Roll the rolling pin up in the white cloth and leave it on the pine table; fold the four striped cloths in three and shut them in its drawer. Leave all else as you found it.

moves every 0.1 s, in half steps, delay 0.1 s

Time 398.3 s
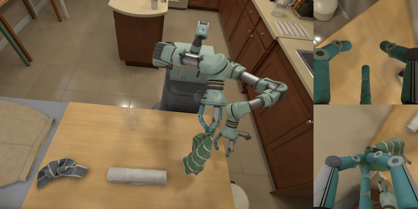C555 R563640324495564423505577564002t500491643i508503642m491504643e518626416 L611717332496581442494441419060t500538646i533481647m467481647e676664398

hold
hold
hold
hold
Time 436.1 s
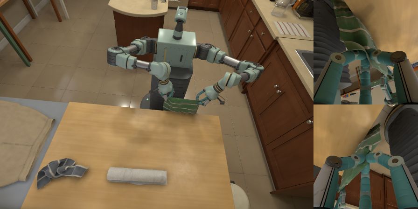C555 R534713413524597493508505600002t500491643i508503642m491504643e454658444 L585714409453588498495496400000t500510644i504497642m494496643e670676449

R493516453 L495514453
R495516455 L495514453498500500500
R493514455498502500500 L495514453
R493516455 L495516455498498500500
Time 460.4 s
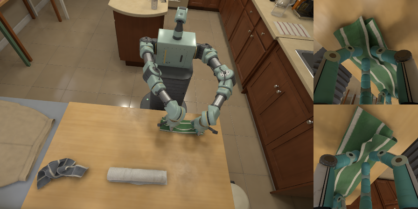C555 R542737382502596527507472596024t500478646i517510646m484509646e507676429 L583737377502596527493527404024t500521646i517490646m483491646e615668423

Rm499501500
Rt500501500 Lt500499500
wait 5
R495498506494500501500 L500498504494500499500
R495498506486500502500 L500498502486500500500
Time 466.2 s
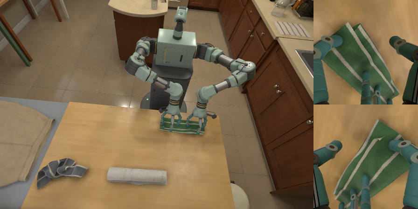C555 R541738379496585447506553585095t500444647i549526647m452527647e482663433 L583738376496585447494447415095t500556647i549473647m451473647e645662434

R500500518i500503500m500502500 L500500520
R500500522i500504500 L500500522i500497500
R499500524 L501500524m500497500
R499500524i501505500m500503500 L501500524
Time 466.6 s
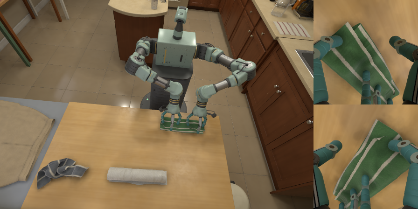C555 R542738382496585447506553584094t500444647i548526646m452527647e481662433 L583738379496585447494447415095t500556647i548473646m451474647e646662435

R501500526i501505500 L501500526
R501500528i501505500m499503500e504494502 L501500528i500497501m500497500
R501502530i501505500 L503500530m500496500
R500502532i501505500 L502500532
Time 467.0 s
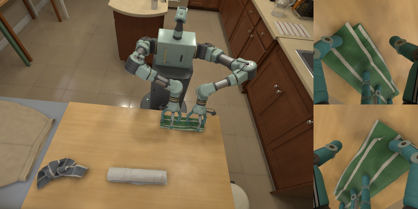C555 R542738386496585447506553584095t500444647i548527646m452528647e482661433 L584738382496585447494447415095t500556647i548473647m452473647e647662436

R500502532i501506500 L502500534i501496500
R500502534 L502500536
R500502536 L502500538
R502502538 L503500541
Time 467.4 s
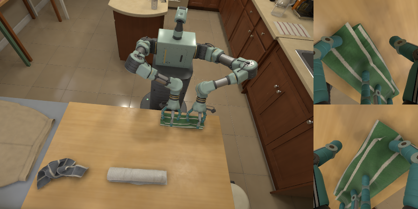C555 R542738390496585447506553584095t500444647i548527646m452528647e482659434 L584738387496585447493447415095t500556647i549472647m452472647e649661437

R501502540i501506500 L503500543m499497500
R503502543m499503499 L503500545e506494505
R503502545i502507500 L503502545e504494504
R501502540 L501502540m498497500
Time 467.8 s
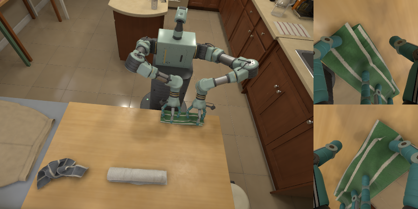C555 R543738396496585447506553584096t500444647i548527646m451528646e482658434 L585738394496585447493447415096t500556647i549472647m452472647e650660438

R500502532m499502500 L502502534
R500502522
hold
hold
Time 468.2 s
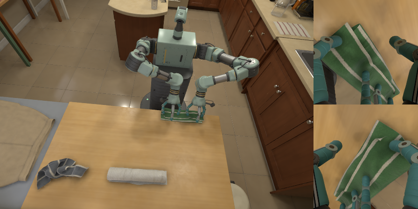C555 R543738400496585447506553584096t500444647i549528646m451529646e482657435 L585738398496585447493447415096t500556647i549472647m451472647e650659439

Rm500501501
L500500504
hold
R498500504i501507501 L500498504i500497499
R498494504 L500494504
R498486504i501507500m500501500 L500486504
R498478504 L500476504
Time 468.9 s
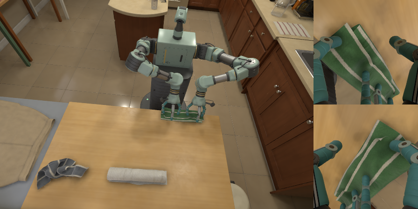C555 R543738400496585447506553585097t500444647i549529647m451529647e482657435 L585738398496585447493447415097t500556647i548470646m451471647e651659439

R498470504m500499500 L498466502i500500501m500499500
R498464504i501500500 L498462502i500502501m501502500
R498462504i499495500 L498462502
R500462502i499494500 L498462502i500502500
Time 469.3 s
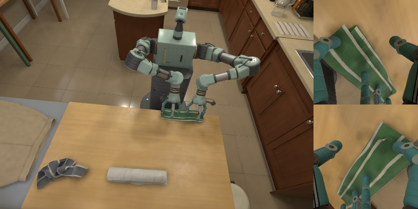C555 R543734400496585447506553585099t500444647i550534647m451529647e481654436 L585734398496585447494447415097t500556647i549470647m451470647e651656440

R500466502 L498466502
R498472502 L498470502
R498478502 L500478502m500501500
hold
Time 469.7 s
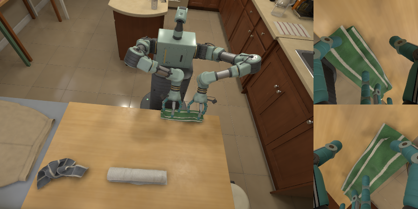C555 R543729400496585447506553585097t500444647i549529647m451529647e481651437 L585729398496585447494447415096t500556647i549472647m451471647e652654442

hold
L498496502
hold
hold
B500498500
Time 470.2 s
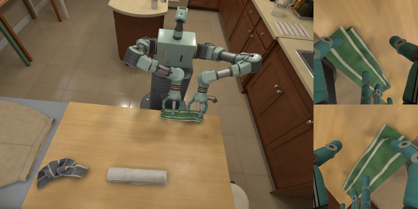C555 R543728400496585447506553585097t500444647i549529647m451529647e481651438 L585728398496585447494447415096t500556647i549472647m451472647e652654442

B502493500
B504484500
B506475500
B508466500
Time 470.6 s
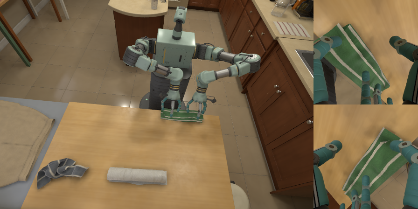C555 R540728400496585447506553585097t500444647i549529647m451529647e478651437 L582728397496585447494447415096t500556647i549472647m451472647e649654442

B510458500
B512451501
B513445501
B515440501
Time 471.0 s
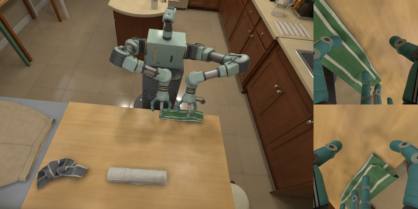C555 R521728397496585447506553585097t500444647i549529647m451529647e461651435 L563728394496585447494447415096t500556647i549472647m451472647e633654439

B516435500
B517431500
B517428500
B518426500
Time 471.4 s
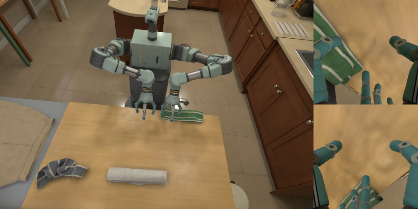C555 R495728392496585447506553585097t500444647i549529647m451529647e436651430 L537728390496585447494447415096t500556647i549472647m451472647e607654435

B518425500
B518426501
B517428501
B517431501
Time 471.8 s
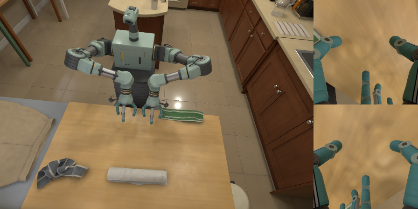C555 R464728387496585447506553585097t500444647i549529647m451529647e406651425 L506728385496585447494447415096t500556647i549472647m451472647e577654430

B516434500
B515439500
B513445500
B512451500
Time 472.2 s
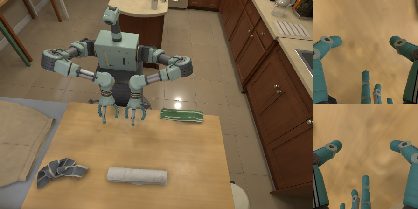C555 R435728382497585447506553585097t500444647i549528647m451529647e373651420 L477728380497585447494447415096t500556647i549472647m451472647e544654425

B510458500
B508466500
B506474501
B504483501
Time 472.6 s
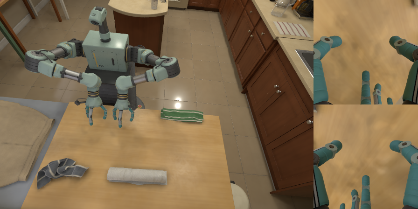C555 R420728380497585447506553585097t500444647i549528647m451529647e358651417 L462728378497585447494447415096t500556647i549472647m451472647e530654423

B502492500
hold
hold
hold
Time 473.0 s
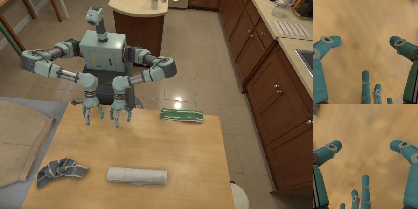C555 R419728380496585447506553585097t500444647i549528647m451529647e356651417 L461728378496585447494447415096t500556647i549472647m451472647e528654422

hold
hold
hold
hold
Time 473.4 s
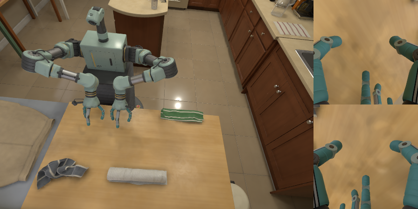C555 R419728380496585447506553585097t500444647i549528647m451529647e356651417 L461728377496585447494447415096t500556647i549472647m451472647e528654422

hold
R486494496t500501500i498499500m502499500 L489498489498500500500t500498500i498501500m502501500
R471490491498500500500t500509500i491494500m509495500 L477496475494500499500t500490500i491506500m510505500
R448484480t500510500i490494500m510494500 L457496451492500501500t500489500i490506500m510506500
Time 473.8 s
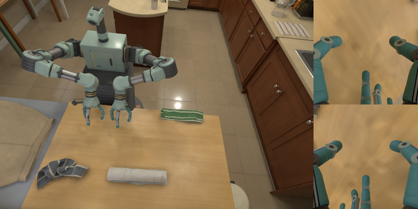C555 R418728379496585447506553585092t500446647i547527647m453527647e355651417 L460728376496585447494447416091t500553647i546473647m453473647e526654421

R433480472496500500500t500509500i490494500m510494500 L441496435488500501500t500490500i490506500m510506500
R421478467t500510500i490494500m510494500 L432496422486500500500t500489500i490506500m510506500
R417478465496500500500t500512500i490494500m510494500 L431496420484500500500t500489500i490506500m510506500
R417476465496500502500t500508500i494497500m506496500 L431496418484500502500t500488500i490506500m511506500e426514459
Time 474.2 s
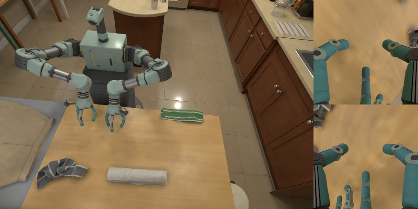C555 R408725375497584446506554584068t500458647i536521647m464521647e347651419 L452728366496582442494442419066t500541647i536480647m464480647e520655417

R417476465t500508498i490494497m510494497 L431496418484500502500t500488500i489506500m511506500
R417474465496500502500t500504500i497498500m503498500 L431496418484502502500t500497499i496502499m504502499
R417476465496502500500t500509498i491495498m509495498 L431496418484500502500t500488496i485508494m514508494
R417476465496502500500t500516495i483490493m518490493 L431496418484502502500t500498500i498501500m502501500
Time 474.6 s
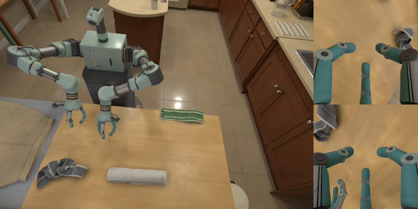C555 R394721368496583444506556583047t500468646i527516646m473516646e333651424 L440727351495576435494435424040t500529646i524486645m476486645e506658409

R417476465496502500500t500499501i501501501m499501501e444504530 L431496418484500502500t500490497i489507496m512507496
R417474465496500502500t500494502 L431496416484500500500t500502502i503498503m497498503
R421474465496500502500i511506504m489506504 L433496418484500500500t500496499i494504498m506503498
R431478470496500502500 L444496429486500500500t500504502i505497503m495497503
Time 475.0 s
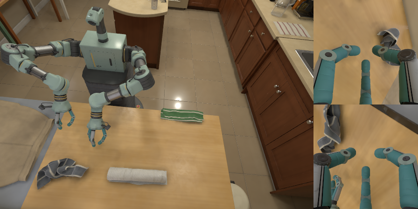C555 R381718362496582443506558582046t500468647i527515646m473515647e325651430 L429727337495570429495429430029t500524645i519489645m481489645e494662405

R444484478 L456496445
R465488486 L474496467494500501500
L488496485
hold
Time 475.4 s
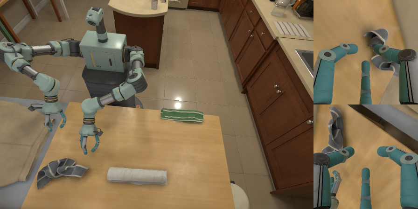C555 R374716358496581442506558581049t500467647i529516646m472516647e320652432 L423727330495567426495426433035t500526646i522487647m478487647e487665403

hold
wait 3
R504498502
L504498502
hold
